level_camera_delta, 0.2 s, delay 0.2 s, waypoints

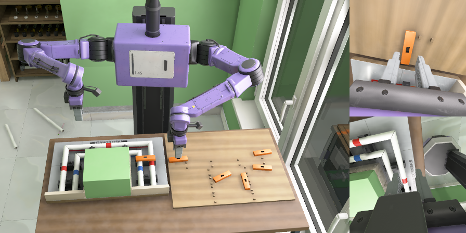R -346 1146 1194, -1 100 0, -11 -1 99, 31. L 65 1280 1126, 0 100 0, 16 0 -99, 33. Base. Camera 1349, 3 69 72, 100 -4 0

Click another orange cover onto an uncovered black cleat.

R500500499 L506516502500500499500 B500500500
